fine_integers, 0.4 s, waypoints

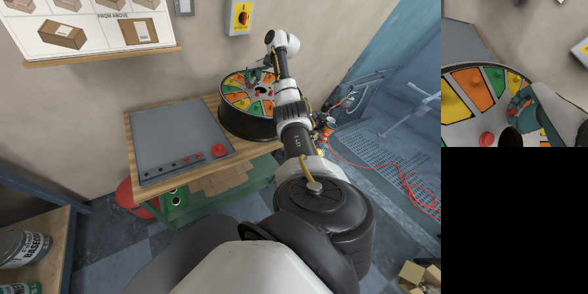R 522 -633 979, 1 -1 -100, 99 17 1, 7, tips 15 35 124, 24 57 125, 6 57 124, -10 43 56, -22 41 51. Base. Head -40 49. Camera 91 -52 1372, 44 -42 -79, -63 -77 5
52220,-63328,97916,20113,23926,30,706,1515,3485,12395,2404,5688,12526,553,5695,12415,-991,4335,5555,-2189,4143,5066,0,0,0,-6905,8508

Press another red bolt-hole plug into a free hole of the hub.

52061,-63284,96288,20105,24139,-24,0,1588,4710,12052,2251,5140,12327,552,5176,12282,-1021,4274,5561,-2126,4155,5149,-23,53,-4,-6893,8507
